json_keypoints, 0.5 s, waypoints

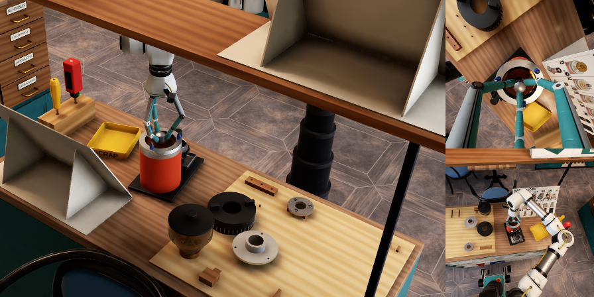R 541 -257 1014, 0 0 -100, 47 -88 0, 19, tips 0 -16 199, 14 8 199, -14 8 198. Base. Camera 1653 625 1991, -70 -42 -58, -55 83 6
{"arm": {"points": [541.6, -256.1, 1134.1, 532.2, -239.3, 1014.0, 550.8, -273.8, 1014.1], "thumb": [0.0, -16.1, 198.6], "index": [14.0, 7.6, 198.6], "middle": [-13.9, 8.0, 198.4]}, "base": [0.0, 0.0, 0.000]}

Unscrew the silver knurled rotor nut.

{"arm": {"points": [541.2, -256.5, 1136.1, 529.5, -258.7, 1016.0, 553.4, -254.3, 1016.1], "thumb": [0.0, 1.2, 192.4], "index": [-4.0, -6.3, 190.6], "middle": [4.3, -3.9, 190.3]}, "base": [0.8, 0.4, 0.000]}
